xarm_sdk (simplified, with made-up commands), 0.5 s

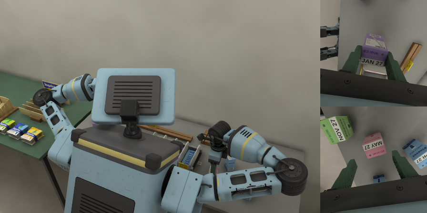R 340 -273 127, 0 0 -100, 100 4 0, 72. L 356 280 212, 0 0 -100, 100 4 0, 46. Base. Camera -495 -457 1104, 70 38 -61, 44 -90 -5
right.set_servo_cartesian([340.1, -273.0, 126.7, 179.8, -0.1, 92.0])
right.set_gripper_position(558)
left.set_servo_cartesian([356.5, 280.0, 211.8, 179.8, -0.2, 92.3])
left.set_gripper_position(356)
base.move(0.0, 0.0, 0.0)

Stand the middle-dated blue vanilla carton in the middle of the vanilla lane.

right.set_servo_cartesian([335.6, -406.7, 123.2, 179.8, 0.4, 92.5])
left.set_servo_cartesian([369.9, 152.3, 212.1, 180.0, 0.1, 48.4])
left.set_gripper_position(339)
base.move(0.0, -0.1, 0.0)
